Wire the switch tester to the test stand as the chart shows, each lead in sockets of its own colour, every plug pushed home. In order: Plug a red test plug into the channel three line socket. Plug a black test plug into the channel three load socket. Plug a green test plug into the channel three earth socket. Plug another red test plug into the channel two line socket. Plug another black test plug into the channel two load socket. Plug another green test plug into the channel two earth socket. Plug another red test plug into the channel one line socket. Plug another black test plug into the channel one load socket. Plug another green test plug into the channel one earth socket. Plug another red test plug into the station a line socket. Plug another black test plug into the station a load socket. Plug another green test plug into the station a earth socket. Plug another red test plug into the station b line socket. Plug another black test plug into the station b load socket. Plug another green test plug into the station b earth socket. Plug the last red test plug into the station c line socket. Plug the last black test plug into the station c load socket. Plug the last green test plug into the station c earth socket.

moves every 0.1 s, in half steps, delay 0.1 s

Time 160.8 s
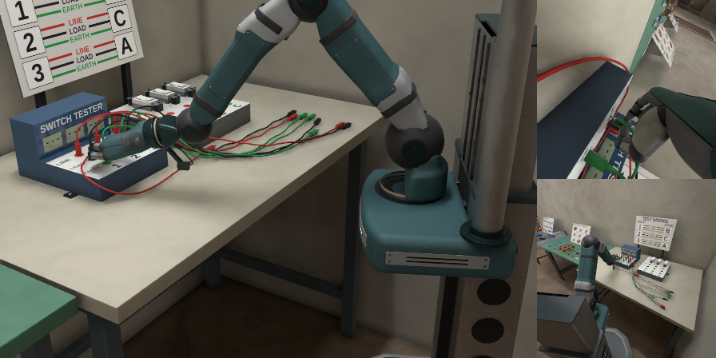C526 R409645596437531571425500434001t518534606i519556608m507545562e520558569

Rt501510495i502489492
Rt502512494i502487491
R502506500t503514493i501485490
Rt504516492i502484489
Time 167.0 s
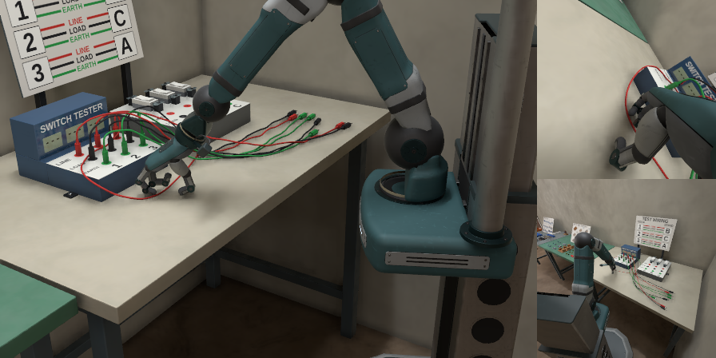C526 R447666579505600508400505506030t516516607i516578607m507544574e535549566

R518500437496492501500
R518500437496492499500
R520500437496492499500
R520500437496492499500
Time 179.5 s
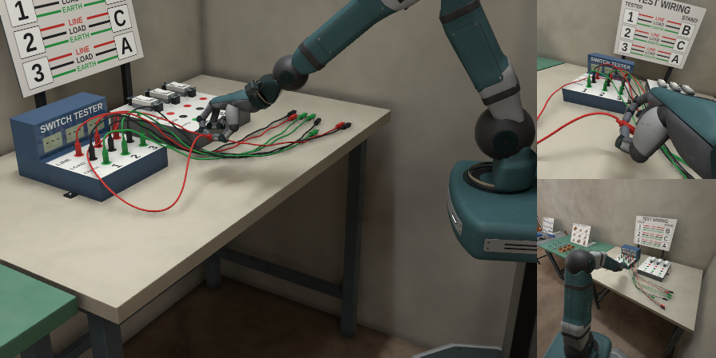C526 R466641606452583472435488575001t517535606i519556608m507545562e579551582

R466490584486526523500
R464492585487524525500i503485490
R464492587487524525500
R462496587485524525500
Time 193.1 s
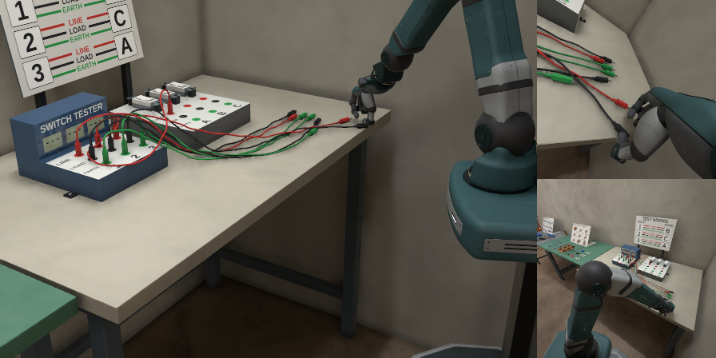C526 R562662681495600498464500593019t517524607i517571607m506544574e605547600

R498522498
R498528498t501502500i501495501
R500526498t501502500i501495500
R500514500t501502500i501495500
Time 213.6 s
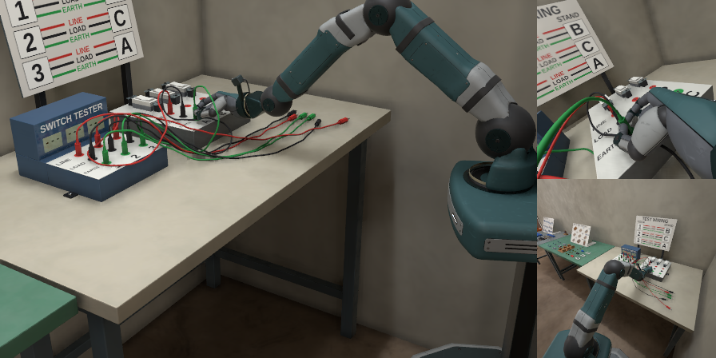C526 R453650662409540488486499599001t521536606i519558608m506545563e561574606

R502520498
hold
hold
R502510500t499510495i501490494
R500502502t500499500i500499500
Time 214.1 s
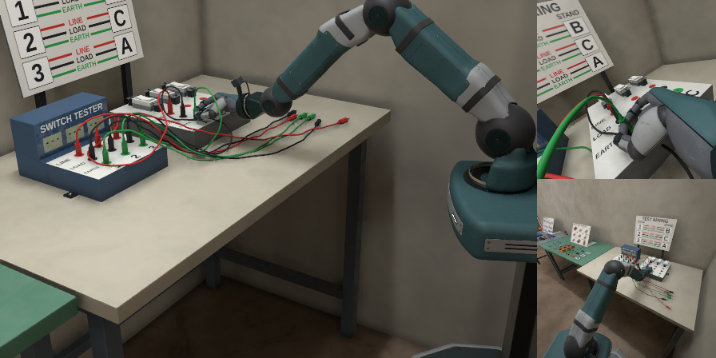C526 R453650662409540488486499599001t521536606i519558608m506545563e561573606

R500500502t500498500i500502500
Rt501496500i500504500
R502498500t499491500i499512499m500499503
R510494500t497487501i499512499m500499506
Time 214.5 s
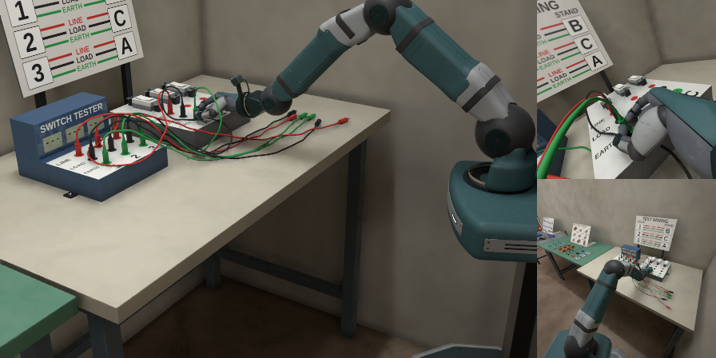C526 R453650662410541488486500599005t521533606i518561608m506545563e562573606

R523486504500502500500t496491500i499508499
R534480506500504500500t497496500m500500506
R542468504500504500500m500500505
R544460504500504500500m500499505
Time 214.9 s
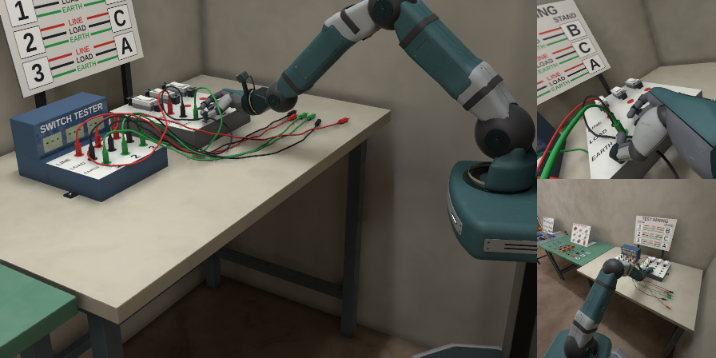C526 R459646663410541490488500599020t517523606i517571607m506544570e567567604

R529472502
hold
hold
R500500500
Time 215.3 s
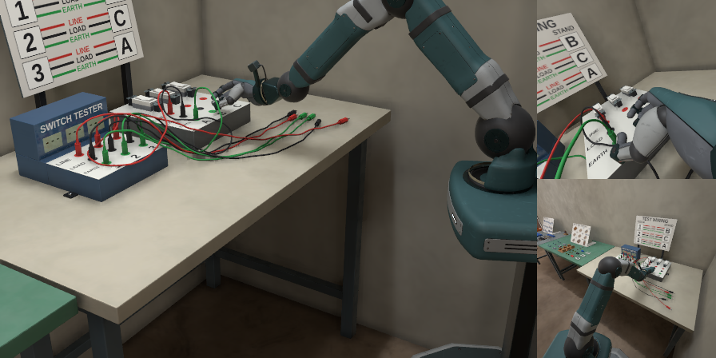C526 R464642663409541491490499600019t517523606i517571607m506543574e570564603

R505496503500500498500
R519484513508498488500
R534472520516496478500
R543472524517496472500
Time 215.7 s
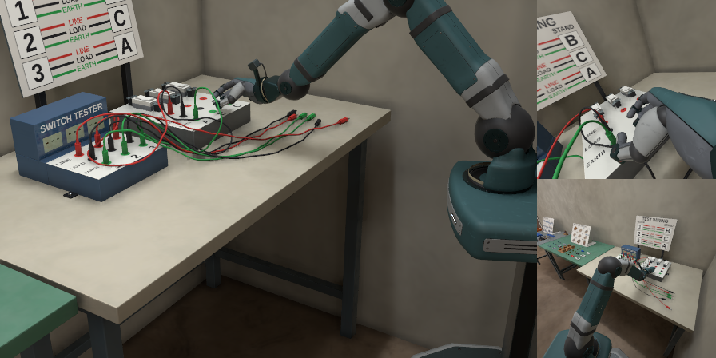C526 R467640665412547492489496599019t517523606i517571607m506543574e574561602

R544484526519494470500
R542494526518492468500
R544498526516492468500
R546498526516492468500
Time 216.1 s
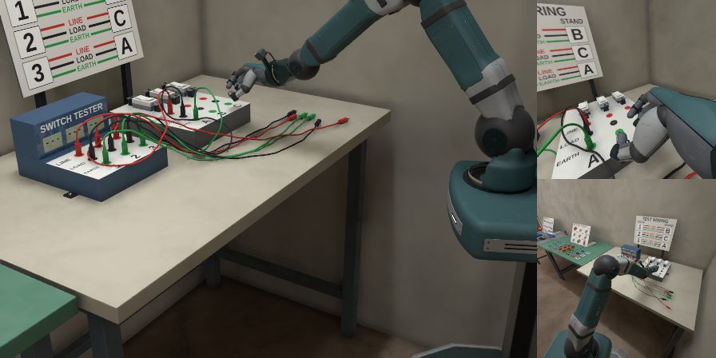C526 R477637671426567496482486597019t517523606i517571607m506543574e580557601

R546500528516490468500
R544502528516490468500
R545506530514488469500
R547506530514488469500
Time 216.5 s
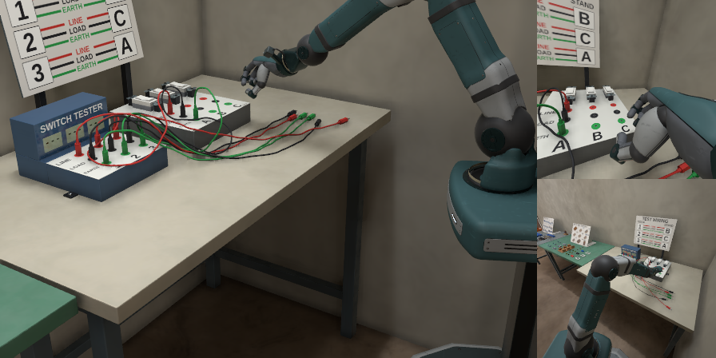C526 R487638677444583500471480593019t517523606i517571607m506543574e584555602

R547508530512488469500
R546510528512486469500
R546514528510484469500
R547516530510484467500
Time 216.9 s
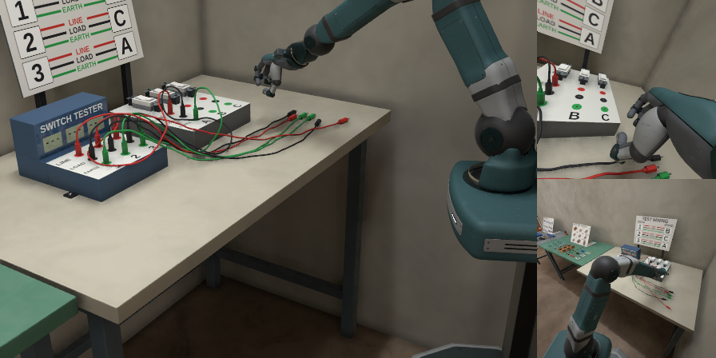C526 R498641683464593504456480588019t517523606i517571607m506543574e586554603

R547518532508484468500
R547522530508482470500
R547526530508482470500
R549536529506480470500
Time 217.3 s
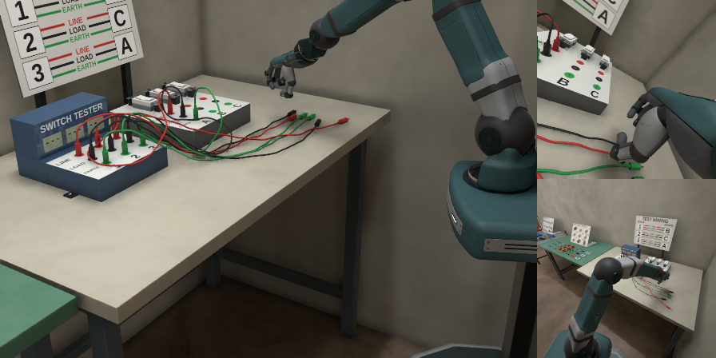C526 R509646689487599507441486580019t517523606i517571607m506543574e587556607

R549546529504480471500
R540556525504484477500
R530564519503488483500
R516542511502492489500
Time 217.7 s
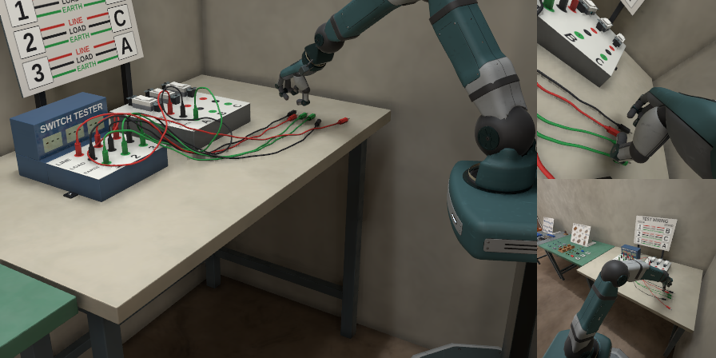C526 R519657695505599510429497570019t517523606i517571607m506543574e586560613

R507514505
hold
hold
R483512505t500505500i500495500
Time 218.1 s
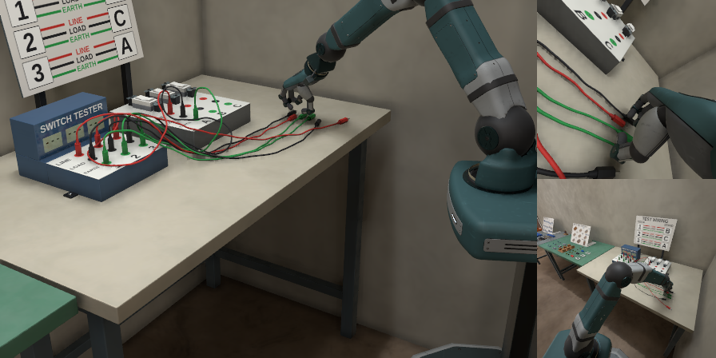C526 R521660696508599510427498569019t517523606i517571607m506543574e585561614

R467524509498500502500
R474526505
R492518502i500496500
R500510498t500501500
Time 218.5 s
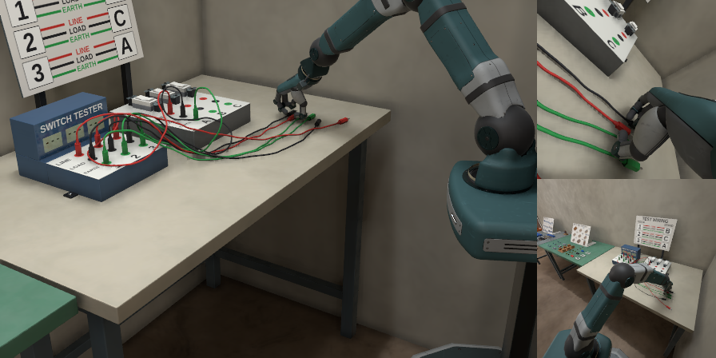C526 R516665697507599510427498569013t517527606i517566607m506543574e582565617

R500506500t500502500
Rt500503500i500499500
R500502500t500502499i500497499m500500499
Rt500502500i500499500m499500500
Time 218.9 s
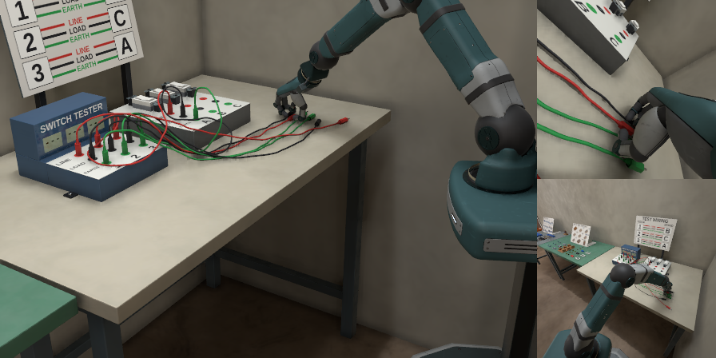C526 R516666697507599510427498569009t517530606i518564607m506543574e582565617

Rt501502499i501497499m500500499
Rt501499501i500501501m500500501
Rt501500501
hold
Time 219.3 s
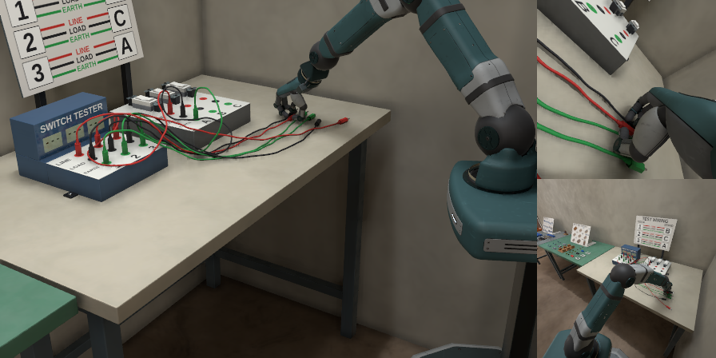C526 R516666697507599510427498569007t518531606i518562607m506543574e582565617

Rt500504501i500496501
R500508500t500505500
R500512500i500495500
R500514500i501495500
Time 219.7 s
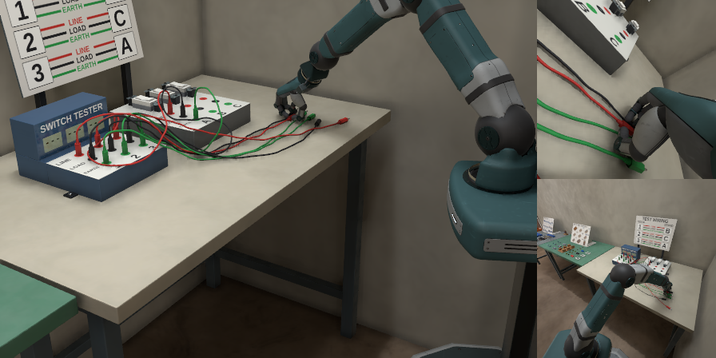C526 R516666697506599510427498569003t518534607i518560608m506543574e581565617

Rt500498500i500499500
Rt500501499i500497499m500500499
Rt500502499i500497499m500500498
Rm500500497
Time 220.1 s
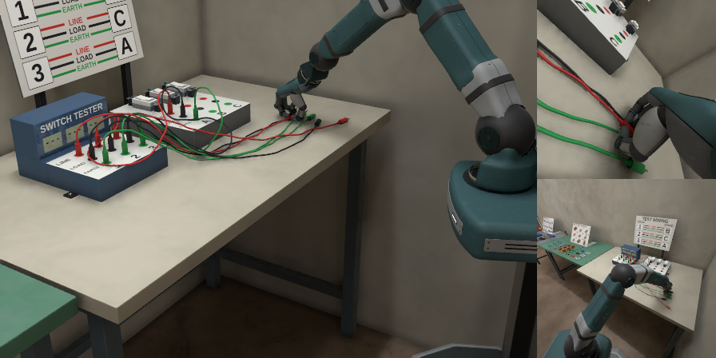C526 R516666697506599510427498569002t517534606i518558607m506543574e581565617

hold
Rt501503499i501496499m500500498
Rt501504499m500500498
R501506496500498498500i501495499m500501498
R492480481t501505498i501495498
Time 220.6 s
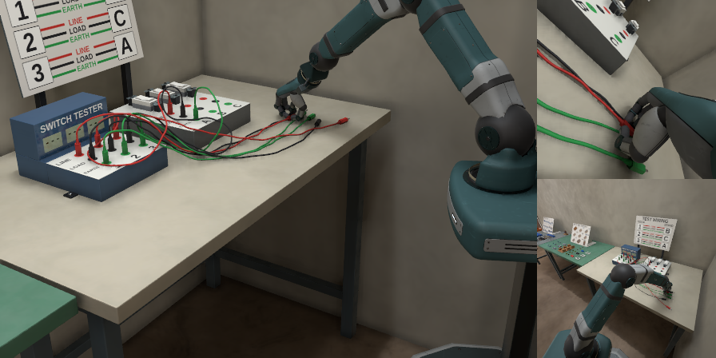C526 R516666697506599510427498569001t518534606i519558607m506543570e581565617

R483448467500496502500i501494498m500500499
R472422459501496506500t501507497i501493497m500500499
R462414454499498506500
R453418458498500509500t501508496i501492496m500500499
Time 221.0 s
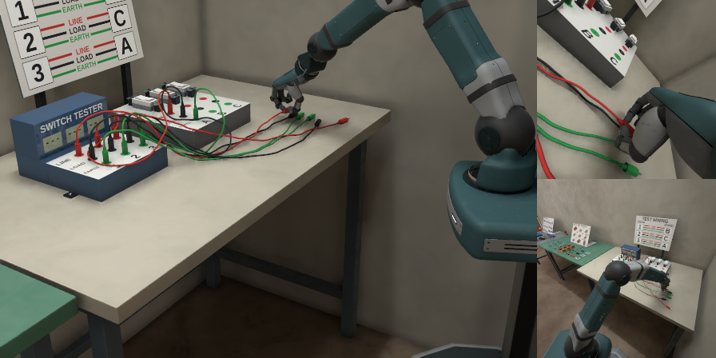C526 R511654690503599510425496566001t518534606i519557608m506544569e584558609

R445422460496502513500
R439426461495504517500t501510495i502491495m500500499
R433428462496506519500
R430434463494508524500t501511495i502490494m500500499
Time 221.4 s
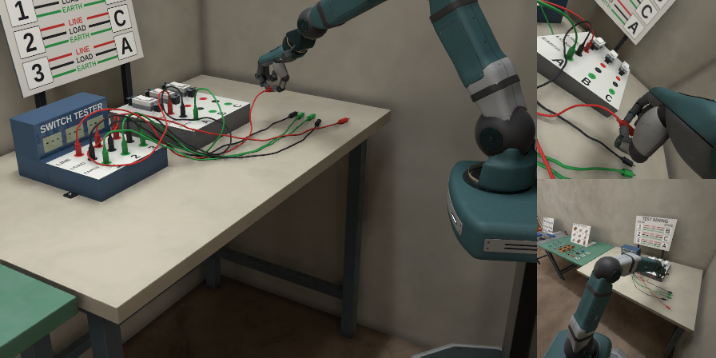C526 R499637681493599508428489568001t518535606i519557608m507544568e585555603

R424438468493510526500
R421444473491512528500t501511494i501489493m500500499
R420452475488514531500
R424458478488514531500t501512494i499488493m500500499
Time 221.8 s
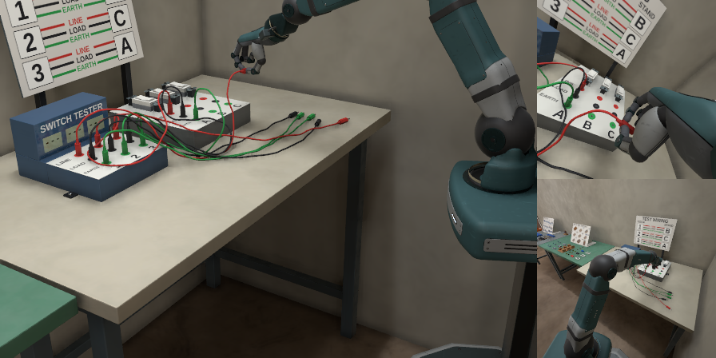C526 R482624675474597504437480575000t518535606i523557608m507544567e581555600

R429464483488514531500t501513493i496488493m500500499
R435472488486514531500t502514492m500501498
R438478494486514531500t504515491i496488492
R443484499486514531500
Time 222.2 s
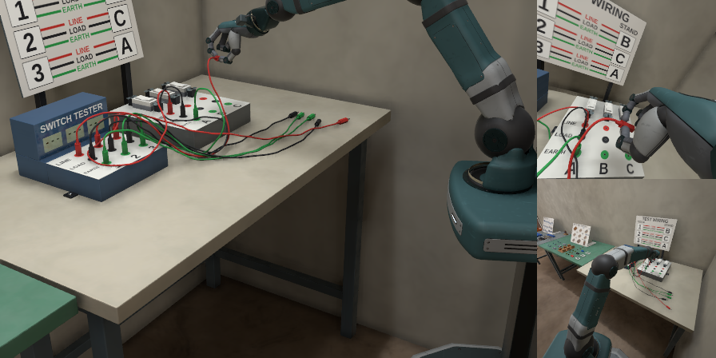C526 R465616672452588498451475584000t516535607i523556608m507544565e576558601

R447488502485514529500
R452494503483514530500t503516490i503486490m500500499
R454498507483514530500
R459502510483512530500t503517490i503485490
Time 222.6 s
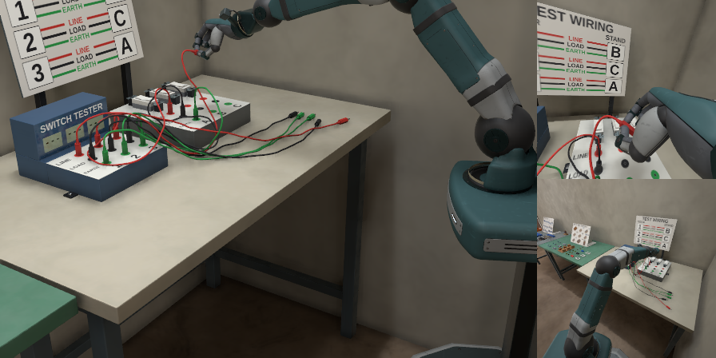C526 R453613672434575494466477591001t518535606i519557608m507545564e571563603

R462510514483512530500
R467514517483512530500
R471520520483512530500
R478526525484512532500
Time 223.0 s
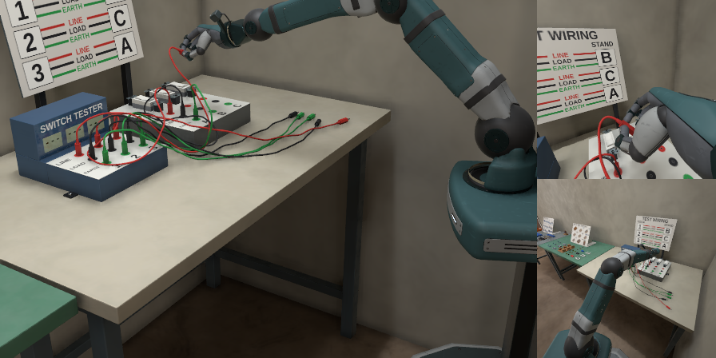C526 R444615675418557492479483596001t518535606i519557608m507545564e565569606

R481534528483512530500
R488544533483512530500
R495558536483512530500
R501576538483512528500
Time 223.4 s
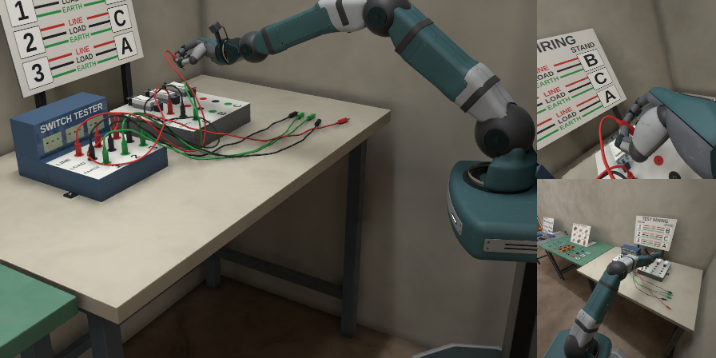C526 R440622682407536494491492599001t518535606i519556608m507545564e560578611

R508588539486510523500t503518489i503484489m500500499
R510582529493506516500
R507568515496504509500
R503538506
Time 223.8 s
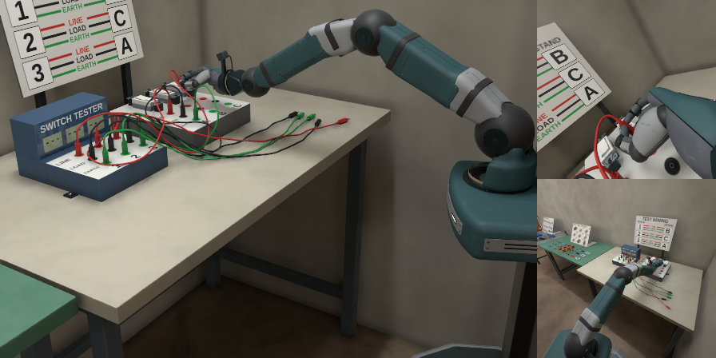C526 R441640689402522497497500600001t518535606i518557608m507545563e556590616

hold
R502500502
hold
R500500500
